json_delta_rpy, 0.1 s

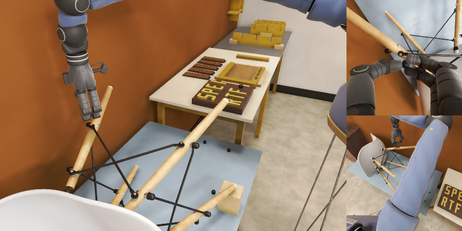R 913 -238 439, 0 0 -100, -47 88 0, 4, tips 0 -15 158, 15 12 160, -15 11 160. Base. Camera 686 528 889, -5 -86 -51, -100 6 0

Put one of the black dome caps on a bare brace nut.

{"arm": {"position": {"x": 0.5, "y": -0.9, "z": -2.7}, "grip": 0.01}}
